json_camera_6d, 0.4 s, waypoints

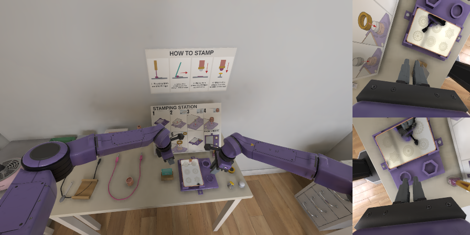R 186 262 661, -25 74 62, 12 -61 78, 14. L -27 223 684, 21 73 65, 27 60 -76, 14. Base. Camera 1464, 0 -78 -62
{"right": {"position": [0.186, 0.262, 0.661], "rotation": [-0.960, -0.270, -0.069, 0.116, -0.613, 0.782], "gripper": 0.014}, "left": {"position": [-0.027, 0.223, 0.684], "rotation": [0.940, -0.333, 0.071, 0.268, 0.597, -0.756], "gripper": 0.014}, "base": [0.000, 0.000, 0.000]}

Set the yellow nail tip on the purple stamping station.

{"right": {"position": [0.253, 0.286, 0.621], "rotation": [-0.718, -0.661, 0.218, 0.628, -0.480, 0.613], "gripper": 0.021}, "left": {"position": [-0.122, 0.193, 0.655], "rotation": [0.677, -0.657, 0.333, 0.701, 0.437, -0.563], "gripper": 0.014}, "base": [0.000, 0.000, 0.000]}
